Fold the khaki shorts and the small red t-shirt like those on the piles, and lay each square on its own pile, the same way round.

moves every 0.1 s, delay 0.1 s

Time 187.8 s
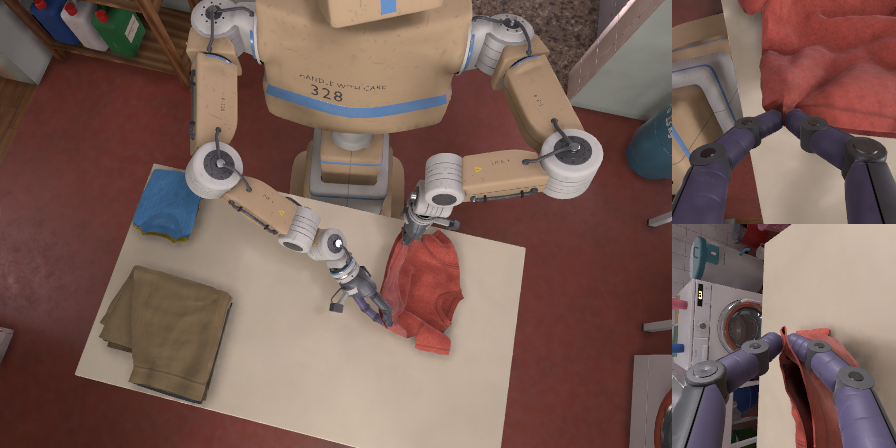C575 R526769265556554437440579515000t500492648i500507648e441703331 L542769318495600502475500403000t500508646i500492647e593681322

R483516505 L483516506
R483516505 L483516506
R483516505 L483516505500500499500
R484516506 L483516505
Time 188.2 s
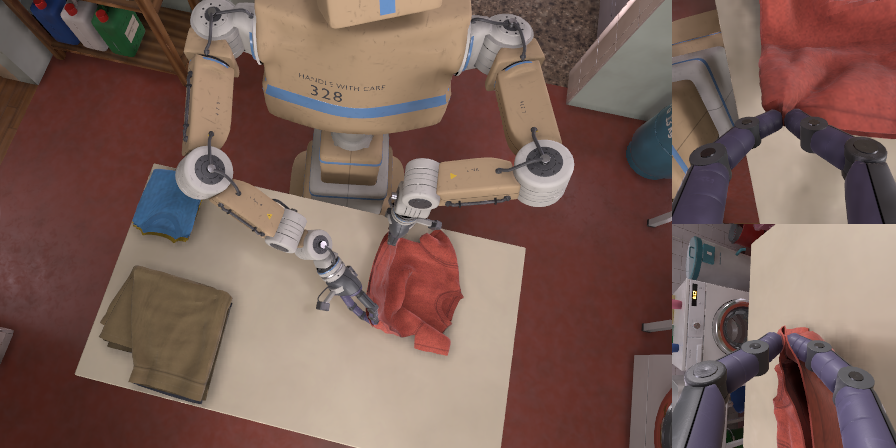C575 R519777267556554437440579515000t500492648i500507648e436707331 L534777320496600501475500403000t500508646i500492647e585687321

R483516505 L483517505499500499500
R484516505 L483516505
R483516505e487517506 L483516505
R484516505e487518507 L484516505
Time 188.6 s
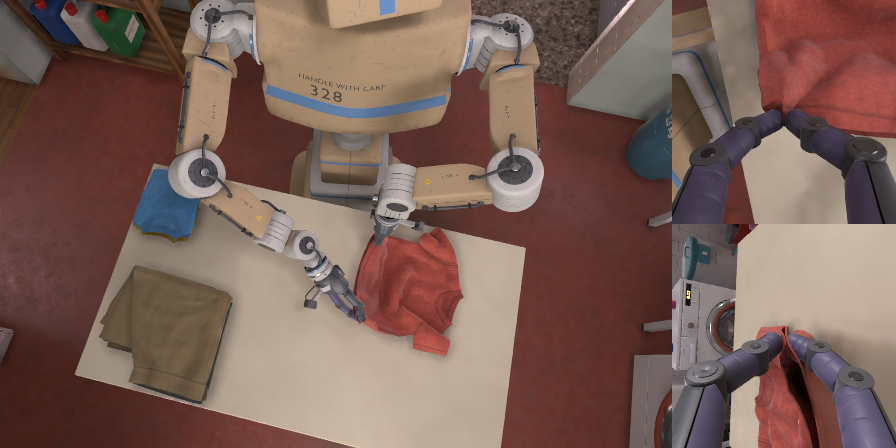C575 R512784269556554437440579515000t500492648i500507648e431713333 L527784322497600501475500403000t500508646i500492647e576692321

R484516505 L484516505499500499500
R484516505 L484517506
R484515505 L484516505
R484516505e490516508 L484516505
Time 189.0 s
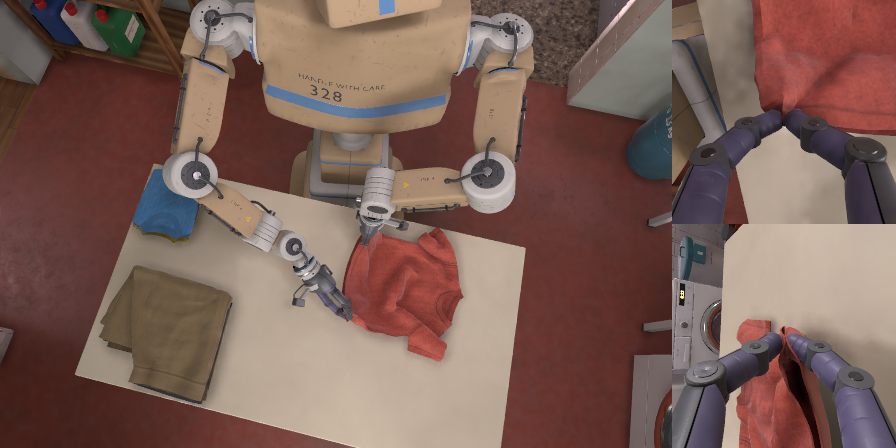C575 R505792270556554437440579515000t500492648i500507648e426718336 L520792324498600500475500403000t500508646i500492647e567698322

R484516505e490518509 L484517505500500500500
R484515505 L485516505500500499500
R484516505 L484516505
R484516505 L484516505499500500500
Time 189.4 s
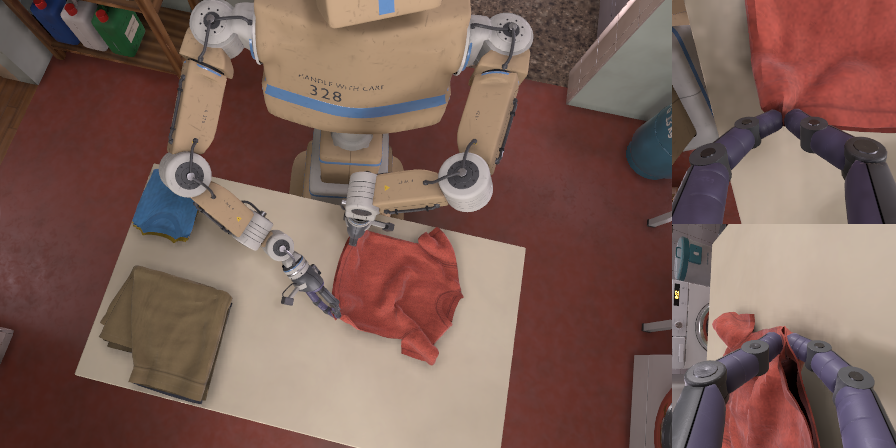C575 R498799272556554437440579515000t500492648i500507648e423723339 L513799325499600501475500403000t500508646i500492647e560703324

R487514504 L487514504
R490510504 L490510504499500500500
R494506503 L495506503
L499501502
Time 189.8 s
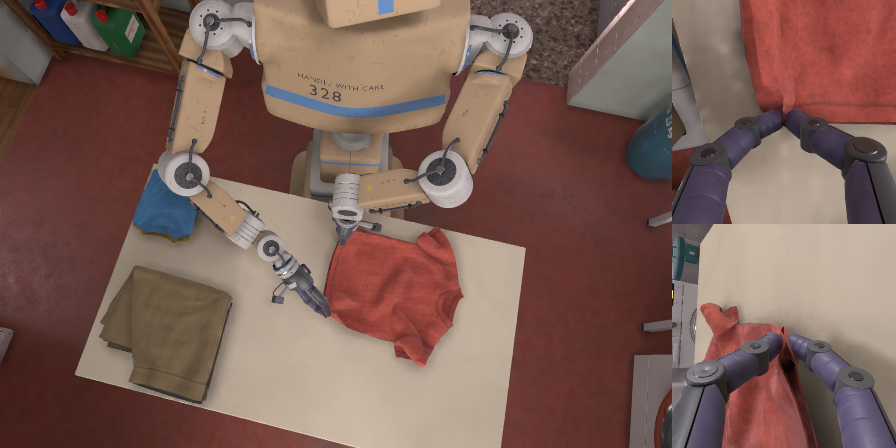C575 R492806274556554437440579515000t500492648i500507648e421727342 L507806327500600500475500403000t500508646i500492647e553708328

hold
hold
hold
hold
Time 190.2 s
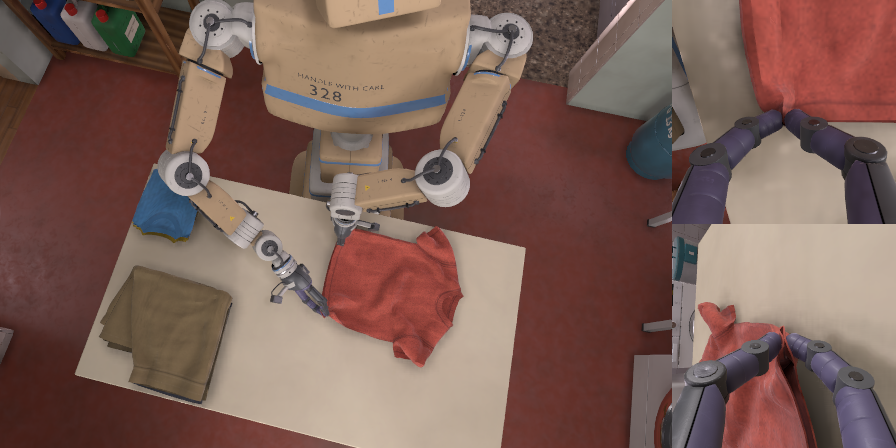C575 R492806274556554437440579515000t500492648i500507648e421727342 L507806327500600500475500403000t500508646i500492647e553708328

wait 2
B499494500
B496483500
B493474500
B492471500
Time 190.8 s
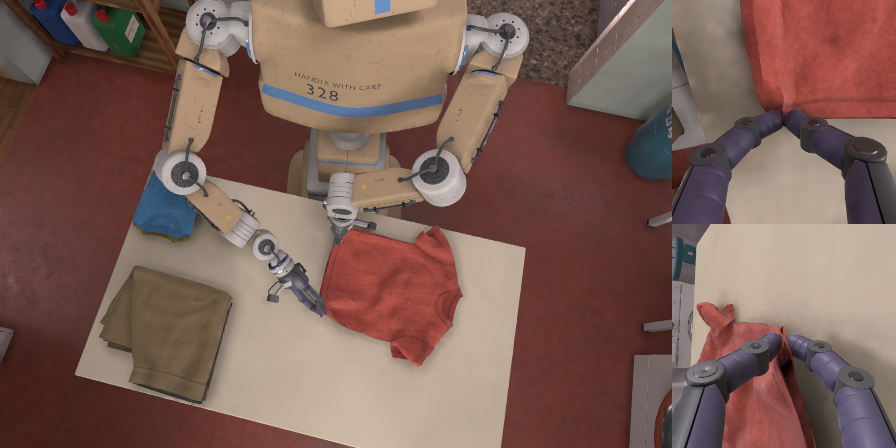C575 R488806275556555437440579515000t500492648i500507648e418727343 L503806328499600500475500403000t500508646i500492647e549708329

B494478500
hold
hold
hold
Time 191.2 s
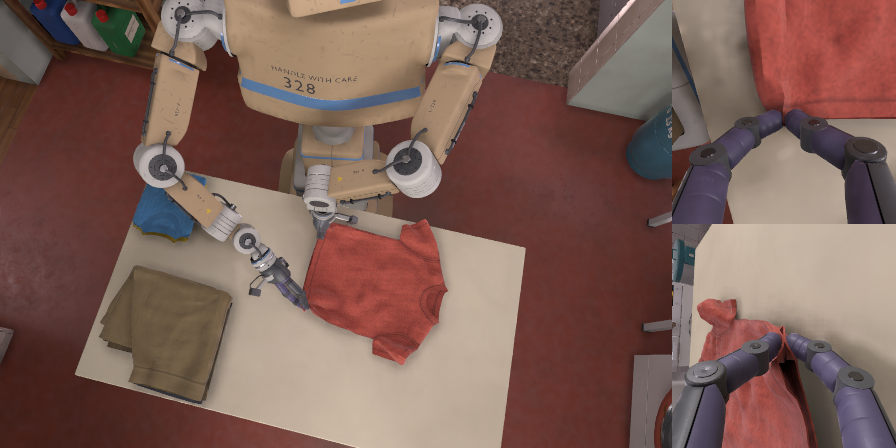C575 R479806278556554437441579515000t500492648i500507648e409727345 L494806331500600500475500403000t500508646i500492647e541708332

hold
hold
hold
hold
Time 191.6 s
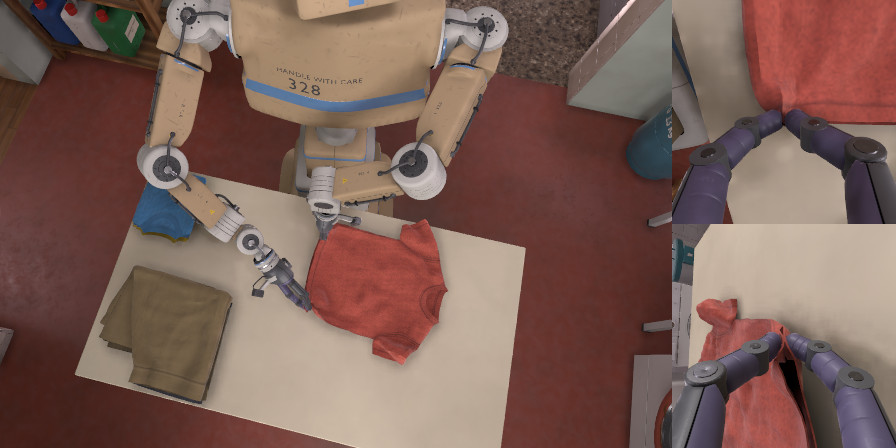C575 R480806278556554437440579515000t500492648i500507648e409727345 L495806331500600500475500403000t500508646i500492647e541708332

hold
hold
R500498501
hold
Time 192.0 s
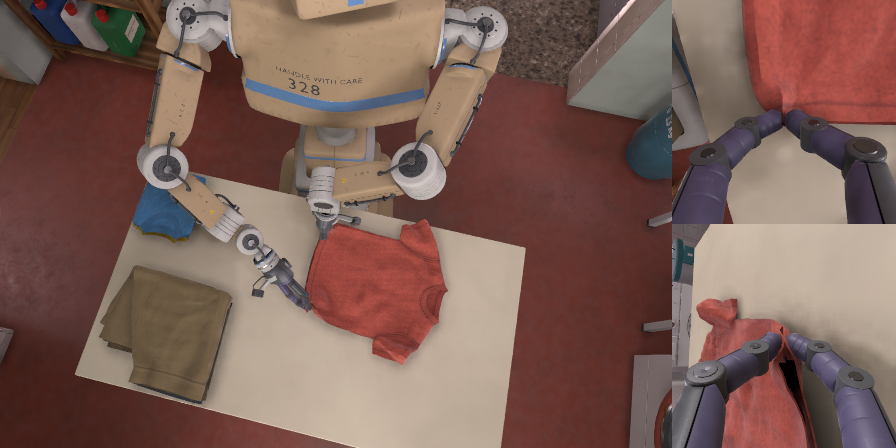C575 R480806278556554437440579515000t500492648i500507648e409727345 L495806331500600500475500403000t500508646i500492647e541708332

hold
hold
hold
R501499501 L501501501
R500500501 L500505502500500501500
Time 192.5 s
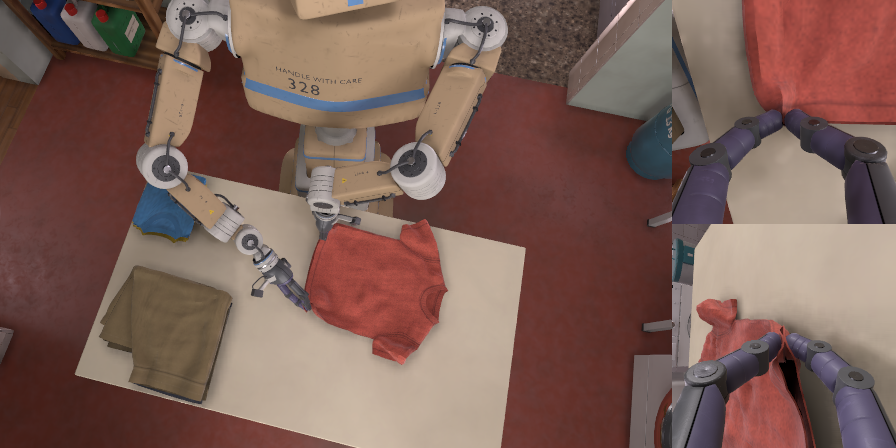C575 R480806278556554437440579515000t500492648i500507648e409727346 L495806331500600500475500403000t500508646i500492647e541708332

R499501500 L500508503500500502500
R499502500 L500510502501500502500
R499502500 L500511502501500502500
R499501500 L500510502500500502500
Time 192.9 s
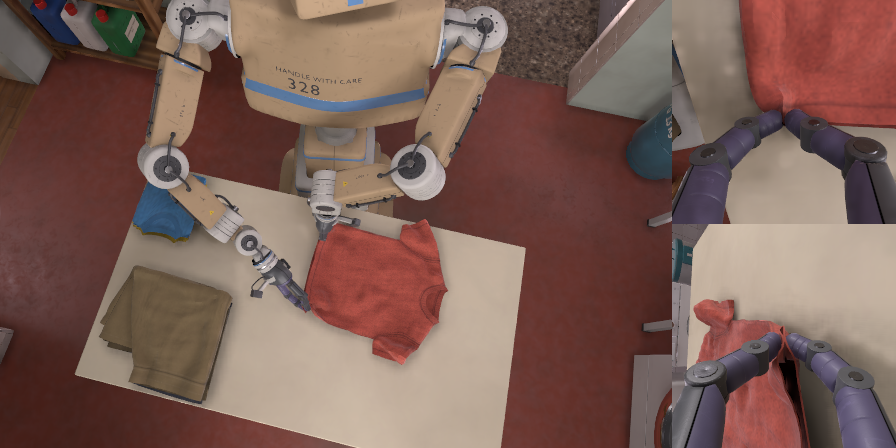C575 R479807277556554438440579515000t500492648i500507648e409728346 L494811332497600501475500403000t500508646i500492647e541712333

R499500500 L500508503500499502500
R499500500 L500506502500499502500
hold
L502500501
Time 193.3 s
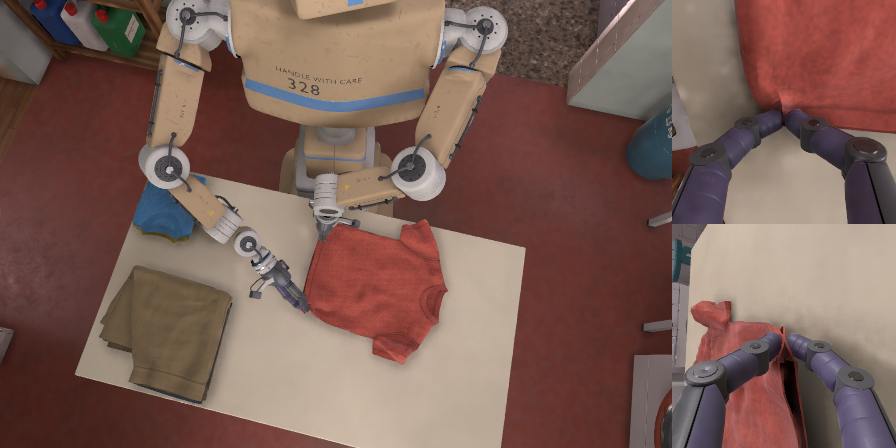C575 R478808277556554437440579515000t500492648i500507648e410729346 L494814332495600501476500403000t500508646i500492647e542714333

hold
L501499501
hold
Rt500533478i500454464
Rt500524485i500465476 Lt500491495i500515492
Rt500505494i500490491 Lt500504498i500499497
Rt500491498i500509498 Lt500512500i500488499
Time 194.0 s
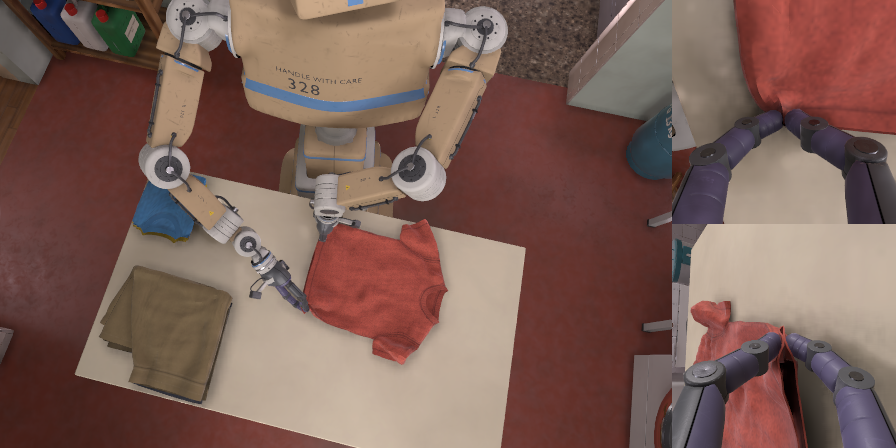C575 R479808277556554437440579515000t500491647i500507648e410729346 L494814332495600501476500403000t500509646i500492647e542714333

Rt500489499i500513499 Lt500513500i500485500
Rt500488501i500514501 Lt500510501
Rt500495501i500508501 Lt500504500i500494500
Ri500502500
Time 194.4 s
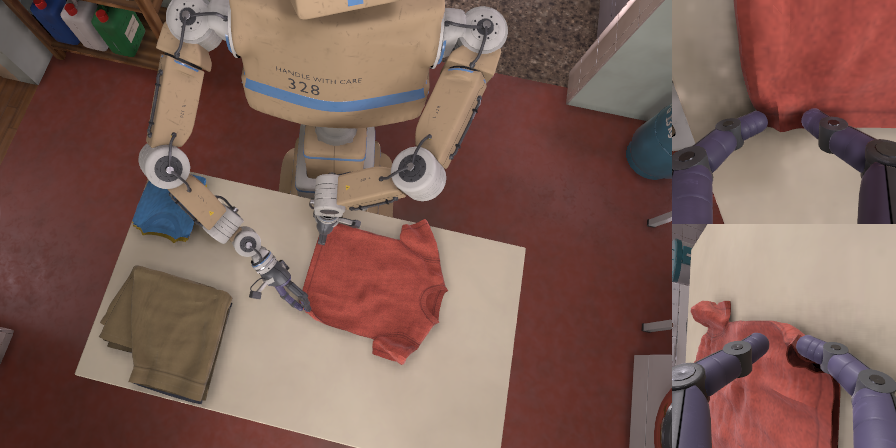C575 R479808277556554437440579515023t500479646i500519647e410729346 L494814332495600501476500403027t500522646i500479646e542714333

Rt500501500i500499500
Rt500501500 Lt500499500
Rt500501500
hold
R500498501
R495498502 L501498502
R489499503 L500496503
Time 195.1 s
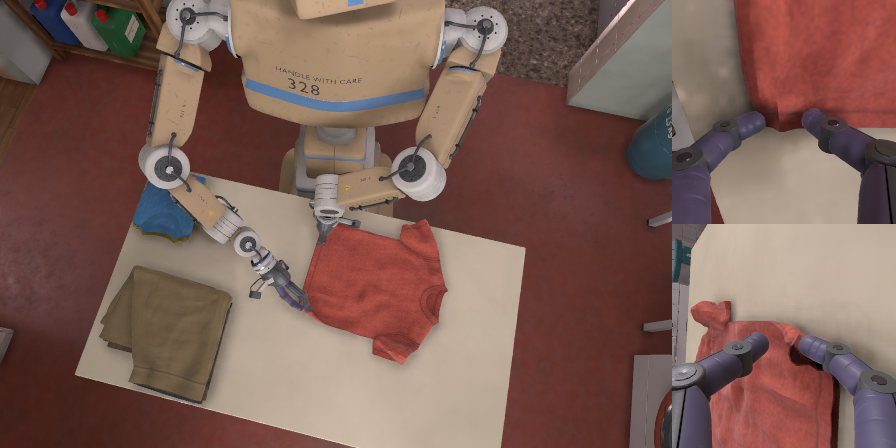C575 R477808277556554437440579515021t500481646i500519647e409729346 L494814332495600501476500403027t500521646i500478646e542714333

R485499504e487503507 L500493504
R483498504500500501500 L501491504
R485495504501499503500 L502489503501500501500
R489492504502499505500 L502486501
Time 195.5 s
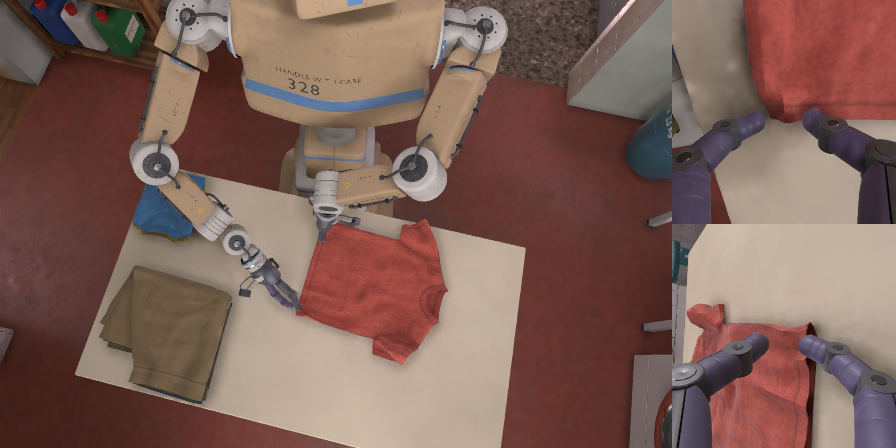C575 R470808278555556438439578515021t500481646i500519647e403728348 L494811333494600501476500403027t500521646i500478646e543712332

R491488504503499506500 L503484500
R491484503503499506500 L504481500500500501500
R492480503502499505500 L505478499
R494476503502499505500 L505475499501501501500
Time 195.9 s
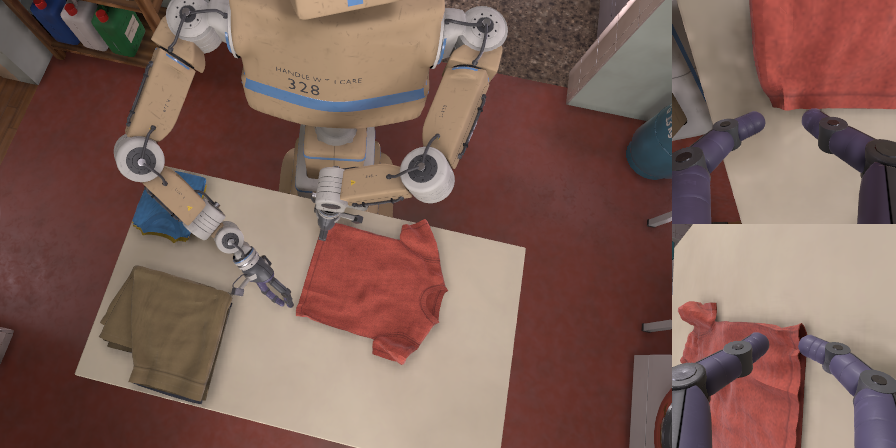C575 R466803279552562441433572517021t500481646i500519647e399721347 L495805333493600501476500403027t500521646i500478646e546709330

R495473503503499506500 L506473499
R497471502503499506500 L507471498500500501500
R499474502502499505500 L506474498500500501500
R500479502501499503500 L505480499
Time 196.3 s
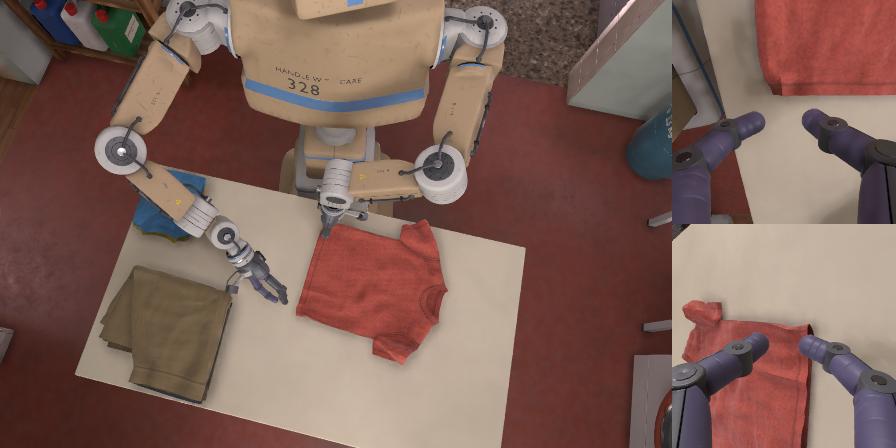C575 R464791280547568444427566519021t500481646i500519647e395708346 L497792331492600502475500403027t500521646i500478646e551700327

R501487501501499502500 L503488500
R501495501
hold
hold
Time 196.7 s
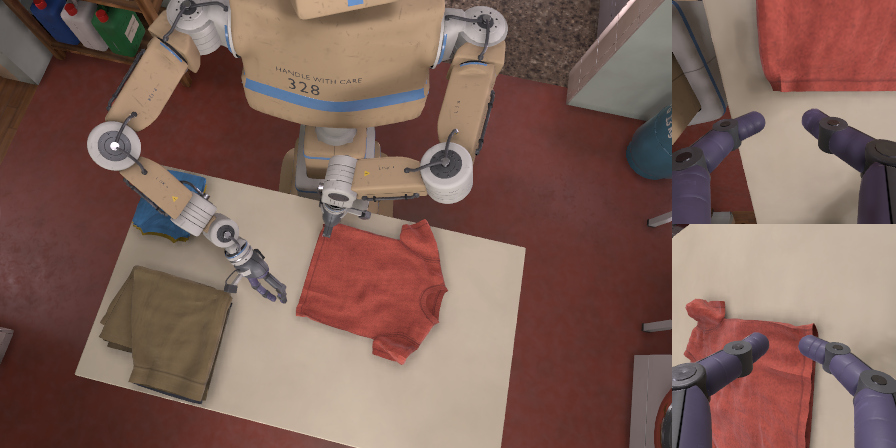C575 R464788280546570445426564519021t500481646i500519647e394705345 L498789331492600502475500403027t500521646i500478646e552698327

hold
B497506497
B493516493
B488527488
B484537483
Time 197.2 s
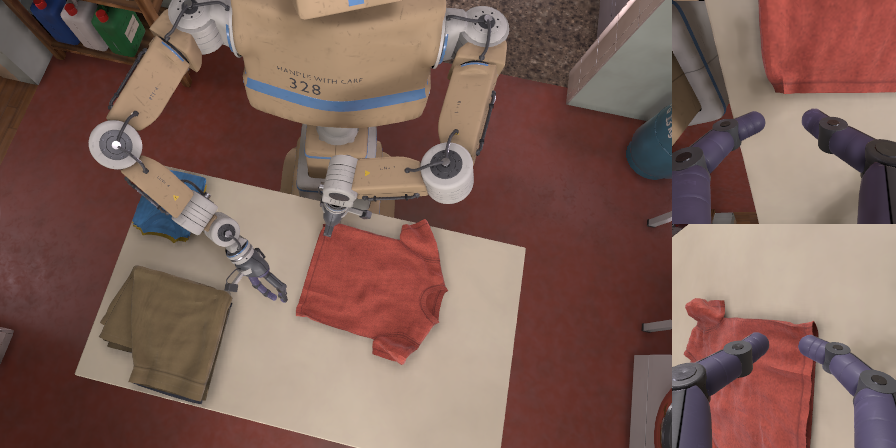C575 R465788282546569445426564519021t500481646i500519647e397705347 L499789332492600503474500403027t500521646i500478646e555698327

B481544479
B478549477
B476553475
B476555475
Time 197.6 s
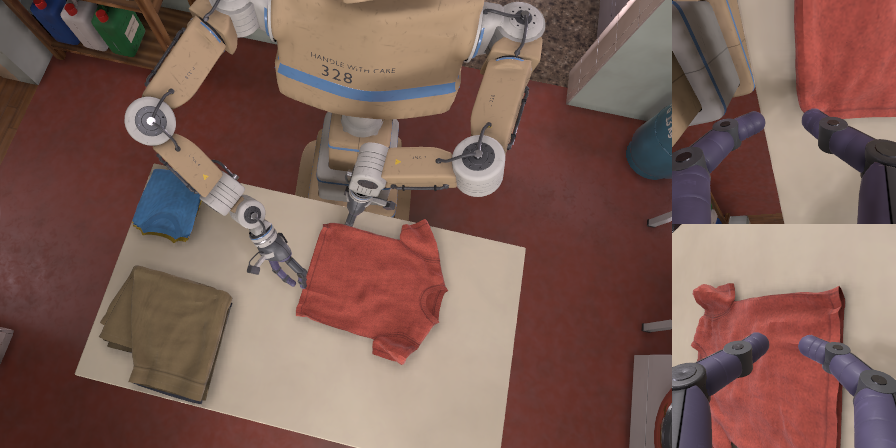C575 R478788291542570442427564524021t500481646i500519647e413705360 L515789339492600503468500405027t500521646i500478646e569698331

L502499501 B477553476
B478549477
B481543480
B486533485
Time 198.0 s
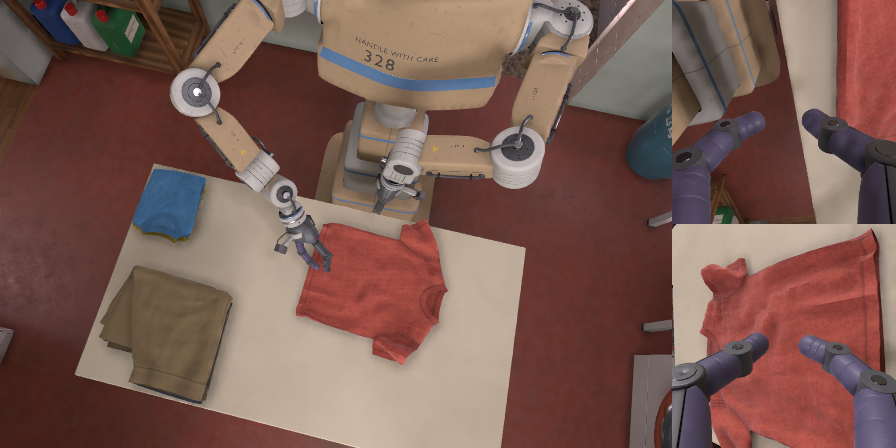C575 R495788302537570439429564530021t500481646i500519647e437705378 L536789347492600504461500408027t500521646i500478646e590698335

B490524490
B494512495
hold
L498498502500500500500
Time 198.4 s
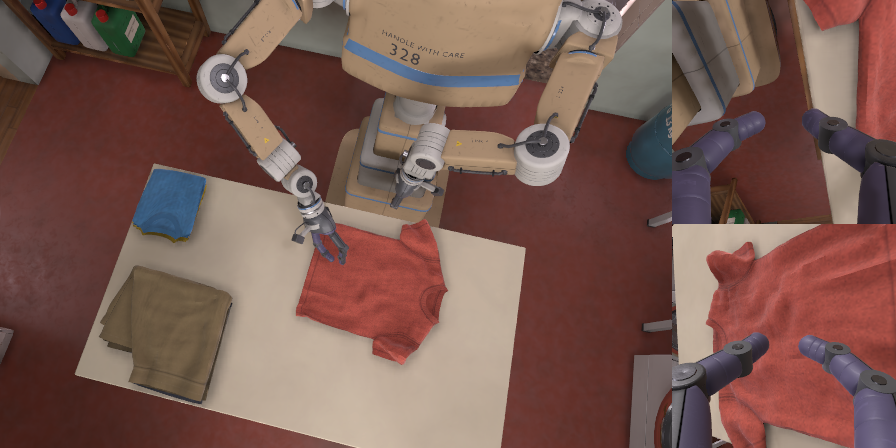C575 R501788305535570438430564532021t500481646i500519647e443705382 L543789349492600504458500409027t500521646i500478646e595698336

hold
hold
hold
hold
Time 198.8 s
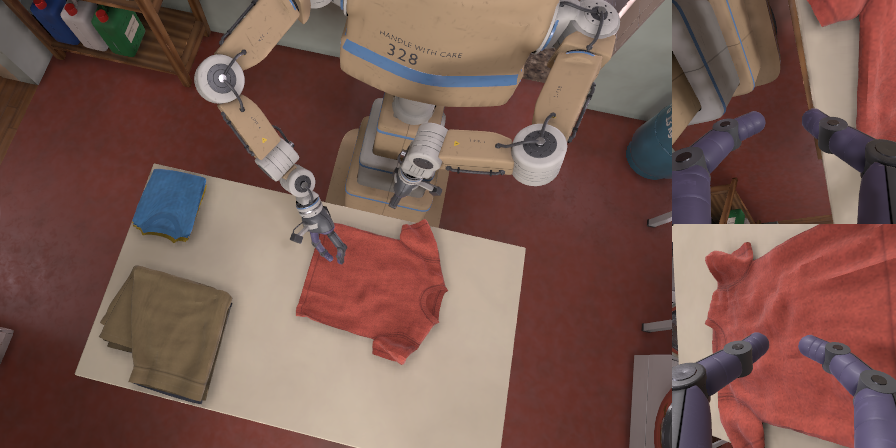C575 R500788305536569438430564532021t500481646i500519647e443705382 L542789349492600504458500409027t500521646i500478646e595698335

hold
Re500502499 L501498501e500501500
R501498501 Le500503499
hold
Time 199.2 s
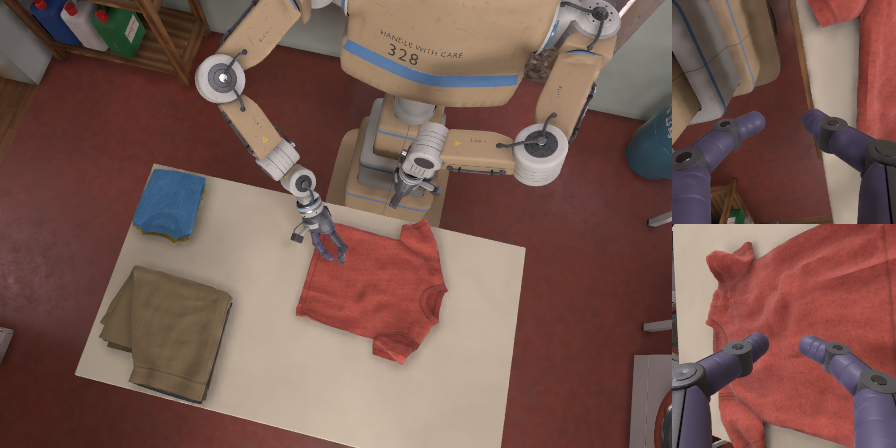C575 R500788305536569438430564531021t500481646i500519647e443705382 L542789349492600504458500409027t500521646i500478646e595698335

Re499503500 Le501503499
R501498501e498506500 Le501505499
Re497507501 Le501506499
Re498506501 Le502506500
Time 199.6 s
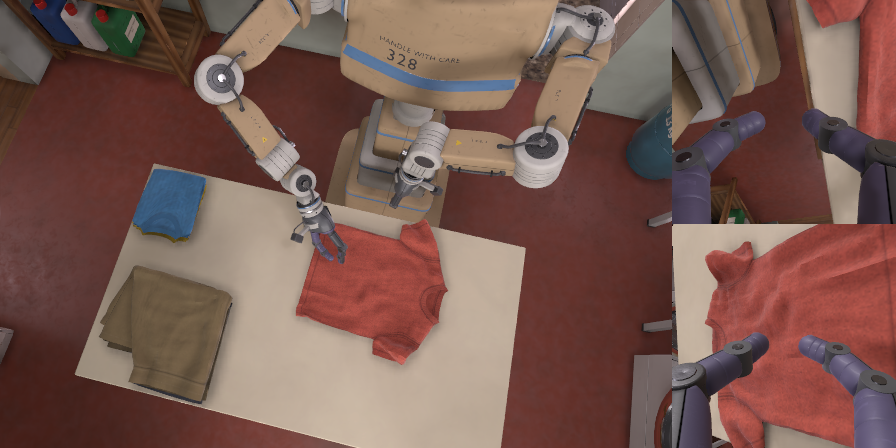C575 R500788306536569438430564531021t500481646i500519647e441708382 L542789349492600504458500409027t500521646i500478646e596700335

Re498506500 L501498501e501507499
Re498507500 Le501507500
Re498507501 Le502507500
Re498508501 Le502508500
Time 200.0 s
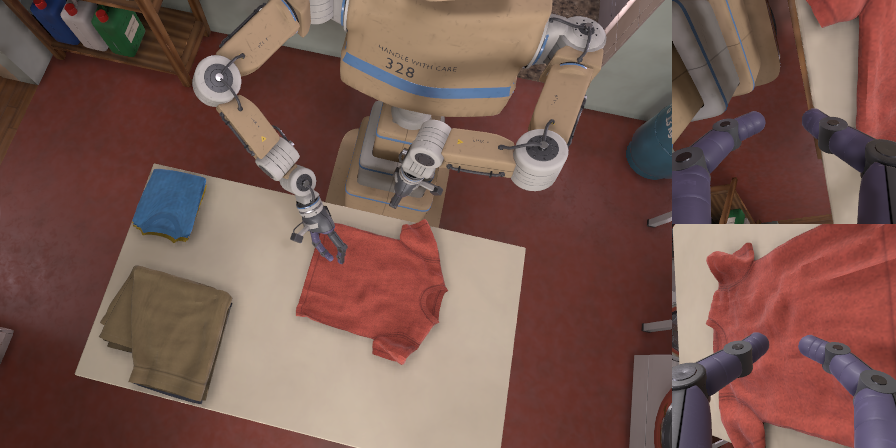C575 R500788306536569438430564531021t500481646i500519647e440710383 L542789349492600504458500409027t500521646i500478646e597703335

Re498508501 Le502508500
Re499508501 Le501507501
Re499508501 Le501508501
Re499508501 Le501508501
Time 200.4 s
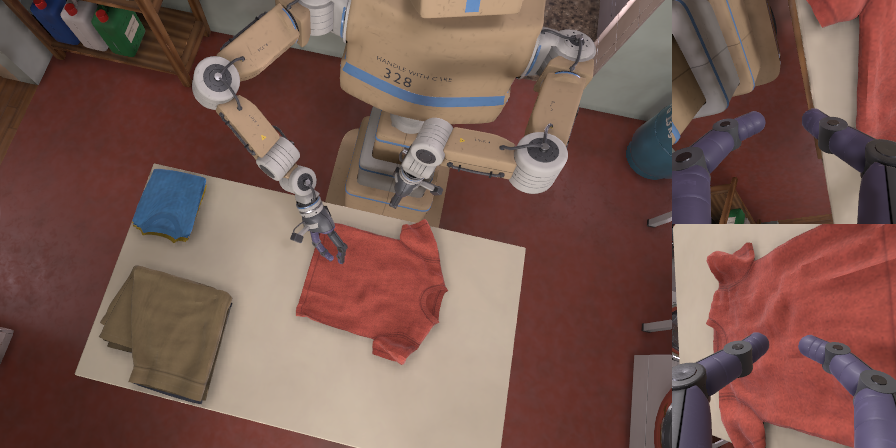C575 R500788306536569438430564531021t500481646i500519647e439714384 L542789349492600504458500409027t500521646i500478646e598707335

Re500508501 Le501507501
Re500508501 Le501508501
Re500508501 L501499501e501508501
Re500508501 Le501508502
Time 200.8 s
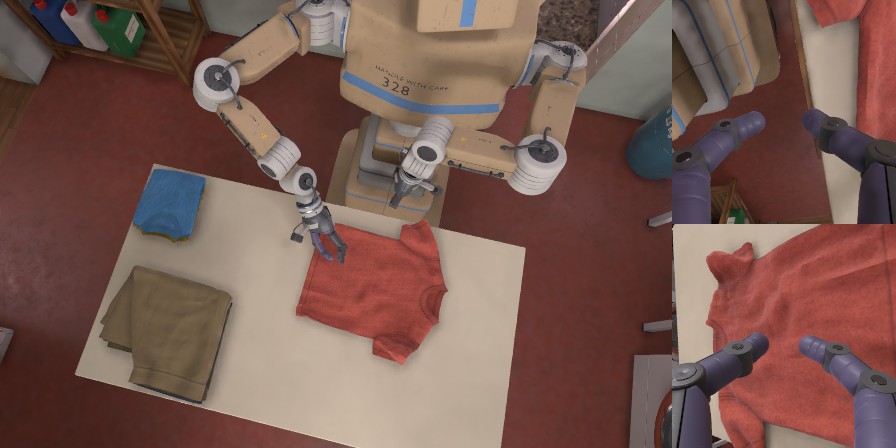C575 R500788306536569437430564531021t500481646i500519647e438716385 L542789349492600504458500409027t500521646i500478646e598709335

Re500509501 Le501508502
R501499501e501508501 Le501508502
Re501506500 L501499501e500506502
Re501506500 Le500505501
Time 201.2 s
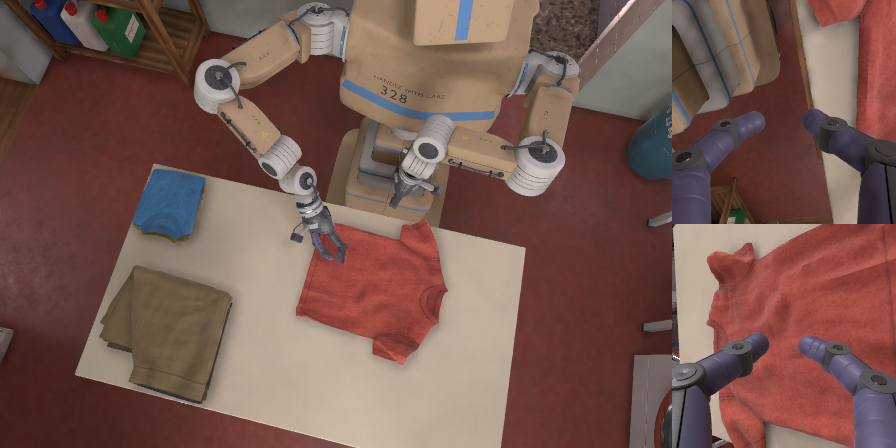C575 R500788306536569437430564531021t500481646i500519647e438719386 L542789349492600504458500409027t500521646i500478646e599712336

hold
Re501503499 Le500503500
hold
hold
